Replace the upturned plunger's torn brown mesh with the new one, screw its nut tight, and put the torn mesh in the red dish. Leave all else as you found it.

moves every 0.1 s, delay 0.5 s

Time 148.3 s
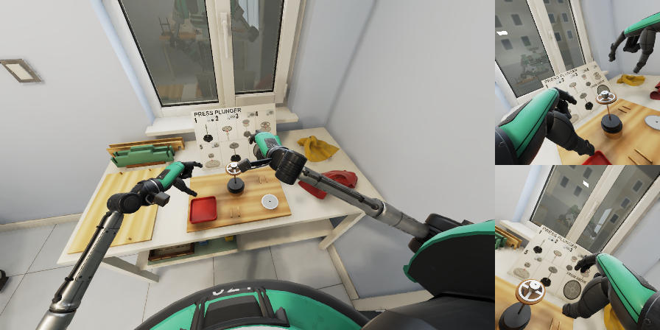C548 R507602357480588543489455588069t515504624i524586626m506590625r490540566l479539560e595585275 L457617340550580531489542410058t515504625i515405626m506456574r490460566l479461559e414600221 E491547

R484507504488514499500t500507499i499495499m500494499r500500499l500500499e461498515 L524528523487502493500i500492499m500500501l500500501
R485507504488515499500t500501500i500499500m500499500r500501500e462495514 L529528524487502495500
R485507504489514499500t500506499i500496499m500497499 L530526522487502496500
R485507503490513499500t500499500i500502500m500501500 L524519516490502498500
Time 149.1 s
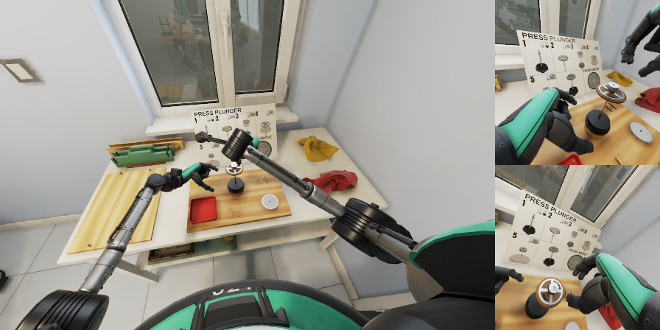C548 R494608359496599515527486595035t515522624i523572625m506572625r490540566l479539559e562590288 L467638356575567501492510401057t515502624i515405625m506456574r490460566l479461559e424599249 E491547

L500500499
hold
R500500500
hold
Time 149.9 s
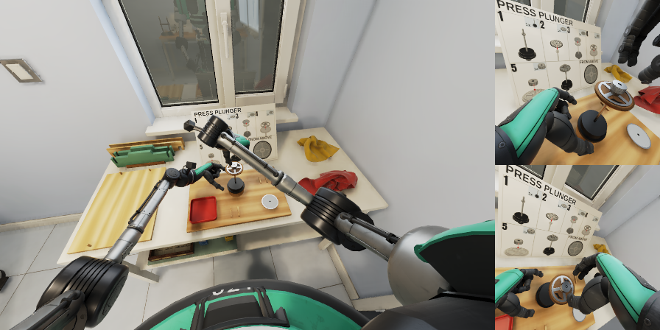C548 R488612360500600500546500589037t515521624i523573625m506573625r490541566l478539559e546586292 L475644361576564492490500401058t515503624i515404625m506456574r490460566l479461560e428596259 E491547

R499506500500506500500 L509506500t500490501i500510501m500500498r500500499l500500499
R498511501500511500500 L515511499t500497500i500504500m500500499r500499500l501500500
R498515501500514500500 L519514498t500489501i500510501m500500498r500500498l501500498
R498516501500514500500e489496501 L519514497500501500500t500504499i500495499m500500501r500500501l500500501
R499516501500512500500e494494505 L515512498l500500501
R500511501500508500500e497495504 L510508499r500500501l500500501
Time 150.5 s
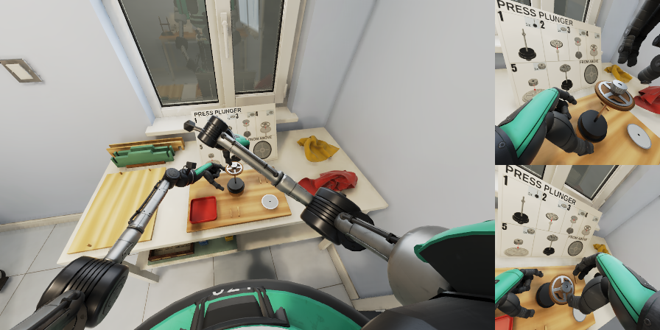C548 R488612360500600500547500588037t515521624i523573625m506573625r490541566l478539559e545586292 L475644361576564492490500401057t515503624i515404625m506456574r490460566l479461560e428596259 E491547

R500507500500504500500 L507505499
hold
hold
hold
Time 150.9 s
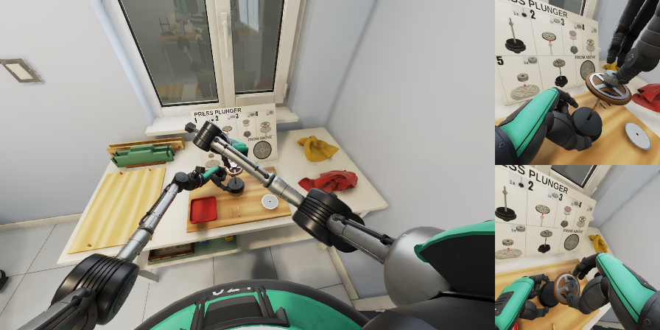C548 R487618360500600500562500579037t515521624i523573625m506573625r490541566l478539559e540586291 L482649361577564492489500401044t515494625i515413626m506456573r490460565l479461559e433596261 E491547

R500500500
Lt500496500i500504500
Lt500494500i500506500
L500501500t500494500i500506500
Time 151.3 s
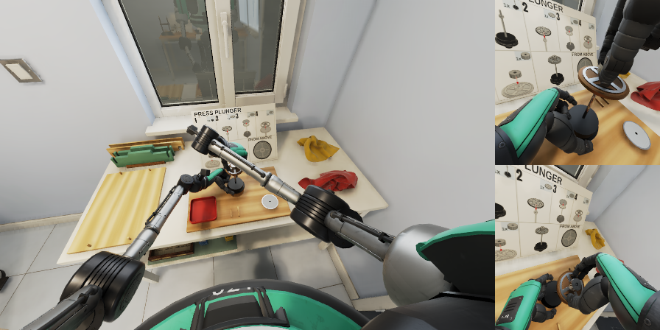C548 R487621360500600500568500573037t515521624i523573625m506573625r490541566l478539559e539584292 L485652360576564492489500401054t515500624i515406625m506456574r490460566l479461560e435596261 E491547

Lt500494500i500506500
Lt500494500i500506500
Lt500495500i500501500
Lt500499500i500502500
Lt500488500i500513500m500500499r500500499l500500499
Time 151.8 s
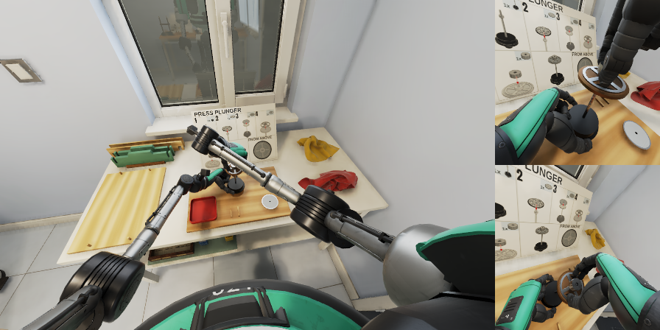C548 R487621360500600500568500574037t515521624i523573625m506573625r490541566l478539559e539584292 L485652360576564492489500401047t515496624i515411625m506456574r490460566l479461560e435596261 E491547

Lt501476498i502526498m500500497r500500497l501500497
Lt502467494i503534494
Lm500500497r500500497l501499497
Lt502467494m500500497r500500497l501500497
Li503533493m500500497r500500497l500500498
L501501500m500500497r500500497l500500498
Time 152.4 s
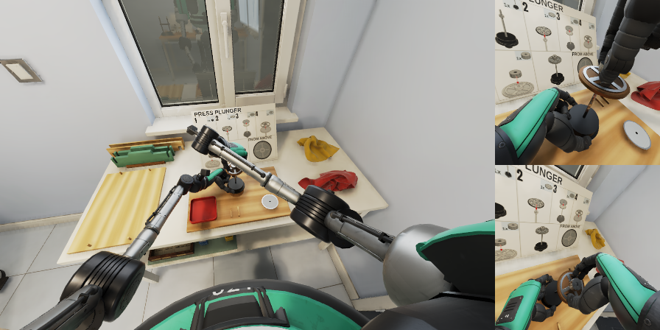C548 R487621360500600500568500574037t515521624i523573625m506573625r490541566l478539559e539584292 L485652360576564492489500401042t515492624i515414625m506456574r490460566l479461559e435596261 E491547

L501502500
Lt501467494m500500497r500499497l500499498
L501502500499500501500
L501503500m500500497l500499498
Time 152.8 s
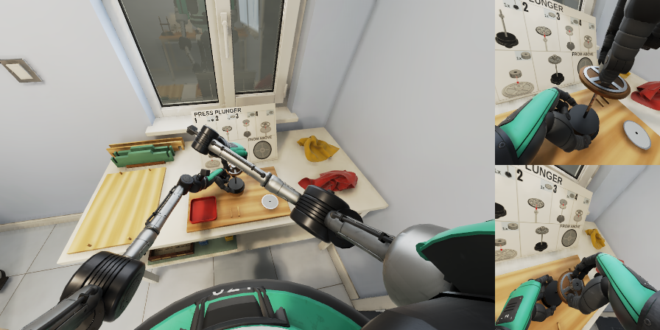C548 R487621360500600500568500574037t515521624i523573625m506573625r490541566l478539559e539584292 L485652360576564492489500401039t516490624i515416625m506456570r490460562l479460556e435596261 E491547

L501504499m500499498r499499499
L501505499500500500500
L501506499
Lr500499499l500499499
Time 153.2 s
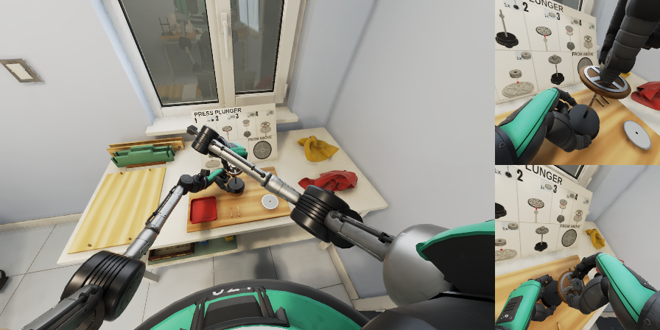C548 R487621360500600500568500574037t515521624i523573625m506573625r490541566l478539559e539584292 L485652361576564492489501401039t516491625i516416625m506456566r490460559l479460553e435596262 E491547

hold
hold
R501501501t500504500i500496500m500496500
R502501501500499500500
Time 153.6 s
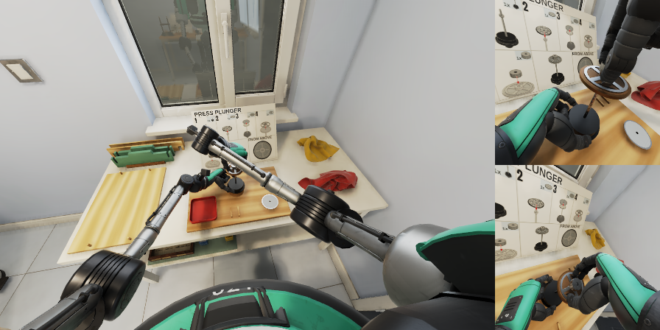C548 R487621360500600500568500574037t515521624i523573625m506573625r490541566l478539559e539584292 L485652361576564492489500401040t516491625i516416625m506455563r490459557l478459552e435596262 E491547

R502501500500498500500i500496500m500496500
R502501500500497500500t500503500i500496500m500496500
R501501501500497500500t500503500i500496500m500496500
R501500501500498500500t500503500i500496500m500496500
R500500501500498500500t500503500i500496500m500496500
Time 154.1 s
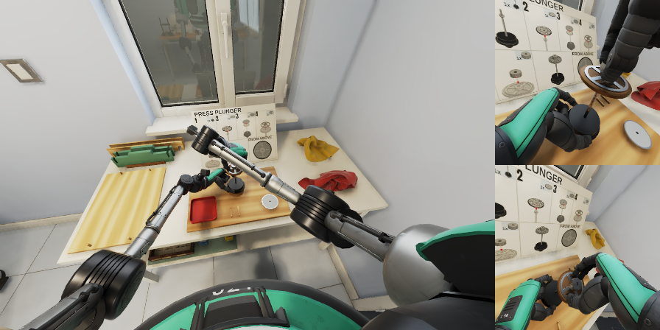C548 R487621360500600500568500574035t515522624i523572625m506572625r490541566l478539559e539585292 L485652361576564492489501401040t517491625i516416626m506455563r490458556l478458551e435596262 E491547

R500500501500498500500t500503500i500498500m500496500
R500500501500497500500t500503500i500501500m500501500
R500500500500494500500t500499500i500499500m501500500
R500500500500476500500t500508498i500494498m500496498r500500499
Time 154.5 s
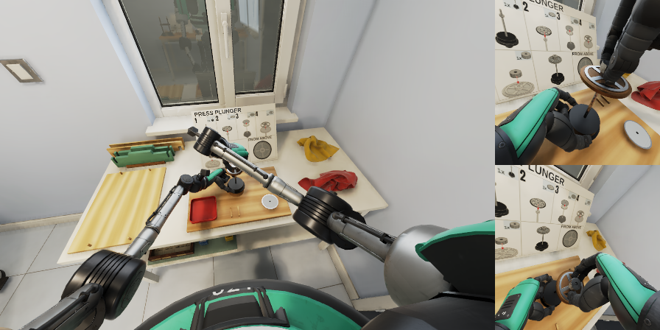C548 R488622360500600500565500576025t515526624i523566625m506566625r490541566l478539559e541585292 L485652361576564492489501401040t517491625i516416626m506455563r490458556l478458551e435596262 E491547

R501501501500455500500t501517495i499490497m500491497r500500497l501500497
R501501500500445500500t502523492i498488496m499488495e555502499
R501500499500443500500r500500497
R501500500499442500500i498488497m500489496r500500497l501501498
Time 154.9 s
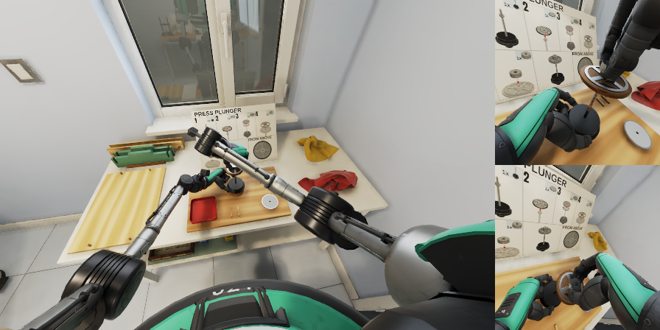C548 R488622360500600500562500578021t516529624i523565625m506564625r490541566l478539559e542586292 L485652361576564492489501401040t517491625i516416625m506455563r490458556l478458551e435596262 E491547

R501501500499442500500t500520493l501501498
R501501500499444501500i498487496r500500497l500500498 Lt499467493r500499500
R501501500499445501500r500500497l500500498
R501502500499446501500
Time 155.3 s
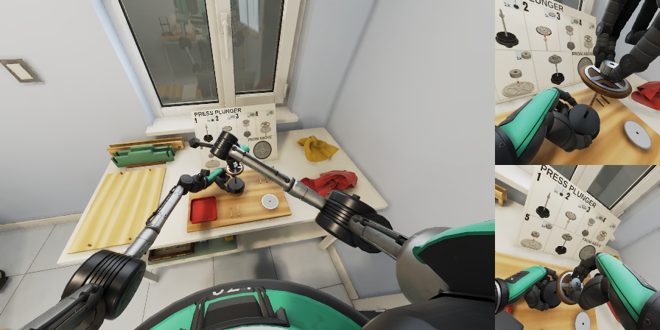C548 R488622360500600500514500599016t517531624i524563625m506563625r490541564l479539557e557588292 L485652361576564492489501401040t517491625i517416625m506455563r490458556l478458551e435596262 E491547

R501502501499447501500r500501497l500501498e493480518
R501501501499446500500
R501501501499445500500
R501501501499447500500
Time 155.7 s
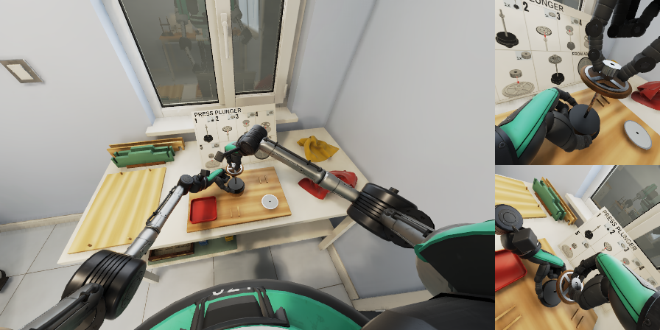C548 R488622360501600500436501577016t516532624i524563625m506563625r490541561l479540555e573582294 L485653361576564492489501401040t517491625i517416625m506455563r490458556l478458551e435596262 E491547

R500502501499452500500i499489496r499501499l500501499
R500502502499459500500
R501501501500475500500
hold
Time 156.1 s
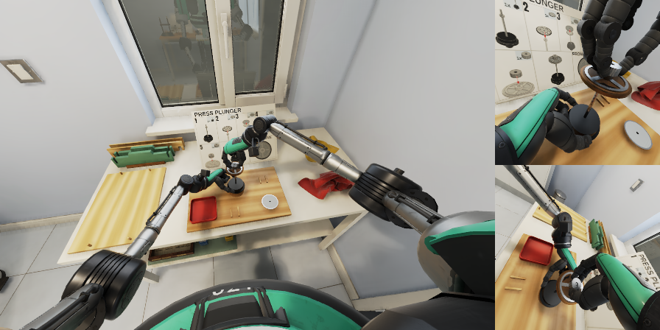C548 R488622361501600501400501510016t516532624i523563625m506563625r490541557l479540552e570574301 L485653361576564492489501401040t517491624i517416625m506455563r490457556l478458551e435596262 E491547

R501501501500498499500
Lt498467494
hold
Rt500516495i498492498m499492497r500501499
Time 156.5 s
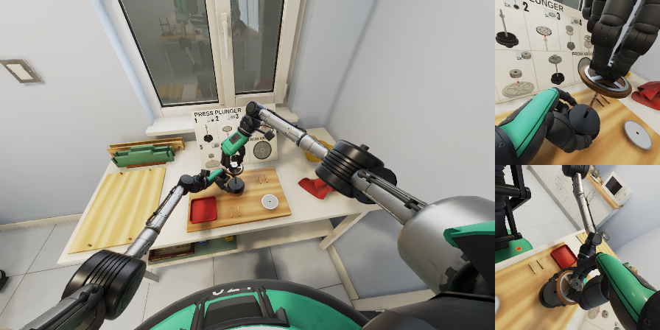C548 R488622361499600500417499444016t516531624i524562625m506563625r490542556l478541551e549564308 L485653361576564492489501401040t517491624i517416625m506455563r490457556l478458551e435596262 E491547

R501501500501502499500t500505498i499497499m500497499r500501500
R501501500500503500500t500499500i500501500m500501500r500499500
R501501501500505500500t500499500r500499500
R501501501500509500500t500499500i500502500m500502500e516505499
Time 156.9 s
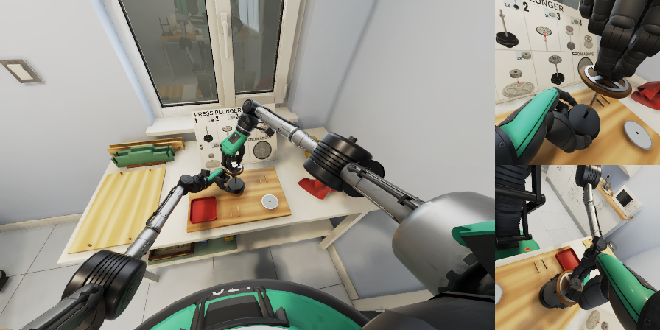C548 R488621361499600500423499436016t516531624i524562625m506563625r490542556l478542551e545561309 L485653361576564492489501401040t517491624i517416625m506455563r490457556l478458551e435596262 E491547

R501501501500524500500t501498500i500502500m500502500
R501501501500540500500t501495500i500506500m500505500r500500502l500499501
R501501500500550500500t500495500i500507500m500505500r500499504
R501500499500554501500i500505500m500504500l501498505
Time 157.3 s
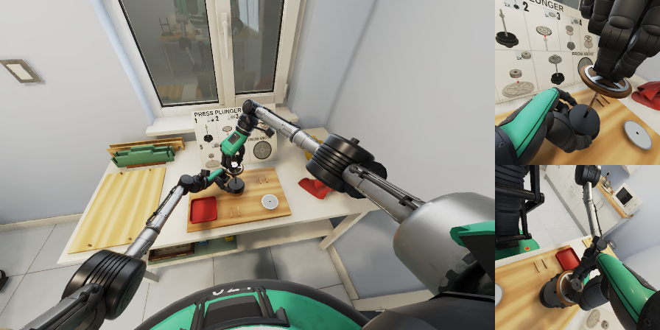C548 R488621360500600500422500438018t515530624i524562625m506563625r490542556l478542551e547562308 L485652361576564492489501401040t517491624i517416625m506455563r490457556l478458551e436596262 E491547

R500499499501554502500i499501500r500499506l501499504
R499499500501552501500
R499499500500551501500m500499500r500500504l500501503
R499499500500551501500r500500502
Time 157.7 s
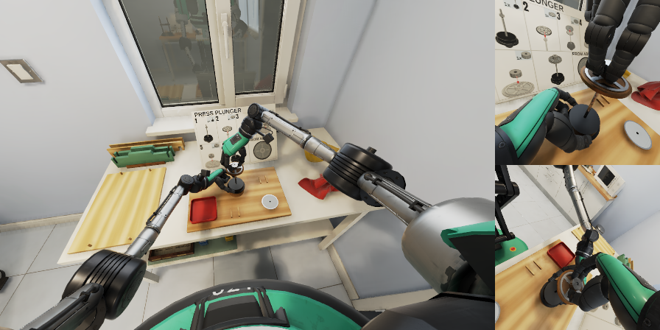C548 R489622361501600500406501467025t516527624i524566625m506567625r490542557l478541551e559568306 L485653361577564492489501401040t517491624i517416625m506455563r490457556l478458551e436596262 E491547

R499499501501552501500r500500502l500500502
R499499502501555500500
R499499502501557500500l500499501
R498499501501558499500
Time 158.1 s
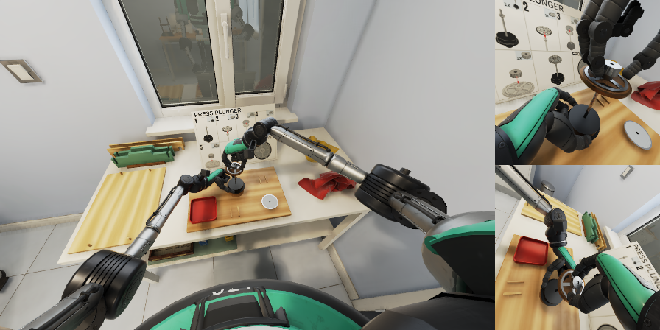C548 R489622360501600500409501542032t516523624i524570625m506571625r490540563l479540556e575575299 L485653361576564492489501401040t517491624i516416625m506455563r490457556l478458551e435596263 E491547

R499499502500559499500
R499500502500559499500l501500501
R499500501500553499500
R499500500500532499500
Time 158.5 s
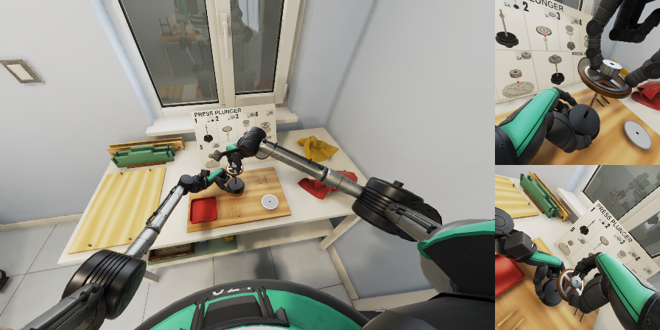C548 R489622360499600499463501593032t515523624i523570625m506570625r490540566l478540558e572581295 L485653361576564492489501401040t517491624i516416625m506455563r490457556l478458551e435596263 E491547

Re488495503
R501499500500502499500
hold
hold
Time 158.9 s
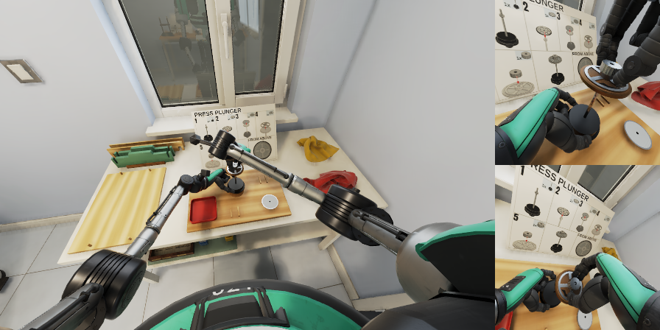C548 R489622360498600500545501589032t515523624i523570625m506570625r490540566l478539559e551585294 L485653361576564492489501401040t517491624i516416625m506455563r490457556l478458551e436596263 E491547

R499501501
Rt500499500i500501500
Rt500504500i500496500m500495500
R500500501500498500500
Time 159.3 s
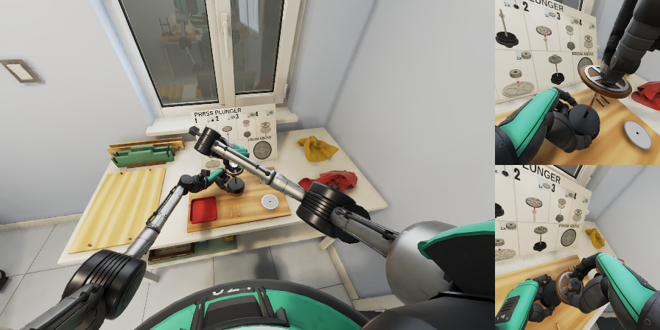C548 R488622360499600501568500573032t515523624i523570625m506570625r490540566l479539559e543583294 L485653361576564492489501401040t517491624i516416625m506455563r490457556l478458551e436596262 E491547

R499500501m500495500
R499501501500498500500t499503500i500496500m500495500
R499500501500497500500m500495500
R500500501499497500500t500503501i500496501m500499500
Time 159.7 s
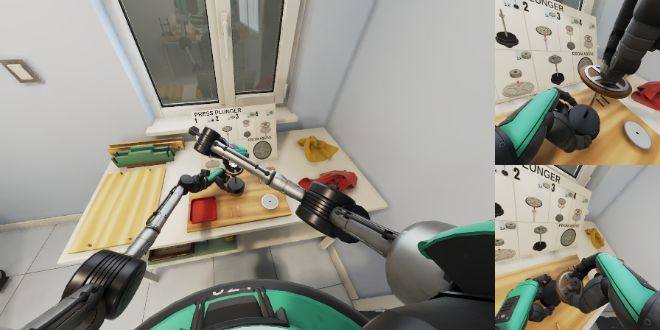C548 R488622360500600500568500573032t515523624i523570625m506570625r490540566l479539559e542583294 L485653361576564492489501401040t517491624i516416625m506455563r490457556l478458551e436596262 E491547

R500500500499498500500t500503500i500501500m500501499
R500501500500498500500t500499500i500499500m500498499 Lt497467494
R500501501500484500500t500505498i500495498m500494498r500500499l500500499
R500500501500462500500t501511497i499492498m500491498r500500497l500500497
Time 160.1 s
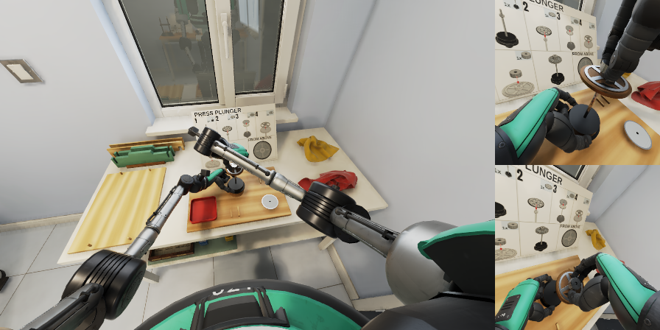C548 R488622360500600501566500575022t515527624i523566625m506564626r490540566l479539559e543583294 L485653361576564492489501401040t517491624i516416625m506455563r490457556l478458551e435596262 E491547

R501500500500447500500t501512497m500493498e553503500
R501500500500443500500r500500497l501500497
R500501500500442500500r500500497l501501498
R499501500500442500500t501512497i499492498m500493497l501501498
